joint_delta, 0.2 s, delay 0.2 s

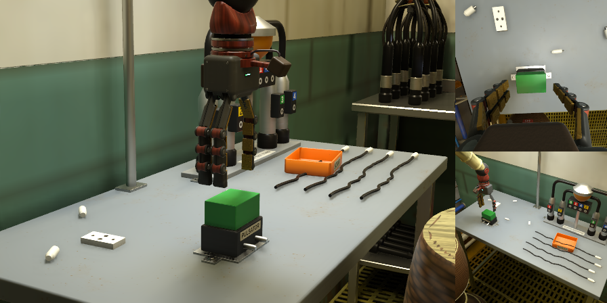R joints 2 5 25 111 0 39 -4, 493 -19 1009, 0 -1 -100, 4 -100 1, 102. Torso joints 251. Base. Camera -12 839 1259, 50 -84 -22, -86 -51 1

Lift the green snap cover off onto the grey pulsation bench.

R502504500497505501494500 B500500500
